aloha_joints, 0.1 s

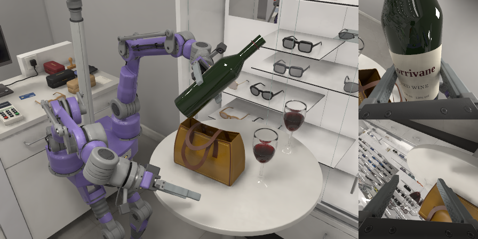R joints 18 39 70 64 64 -128, 725 -223 1186, 62 62 -48, -74 27 -61, 80. L joints -5 12 67 92 40 132, 636 -29 1386, 71 -70 -7, -43 -50 75, 71. Torso joints 292. Camera 1143 -686 1803, -59 62 -53, 74 67 -3
[-0.082, 0.208, 1.163, 1.606, 0.700, 2.307, 0.89, 0.323, 0.676, 1.229, 1.115, 1.110, -2.228, 1.00, 0.292]

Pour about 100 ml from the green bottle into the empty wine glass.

[-0.173, 0.298, 1.149, 1.633, 0.618, 2.391, 0.77, 0.323, 0.673, 1.232, 1.116, 1.111, -2.229, 1.00, 0.292]
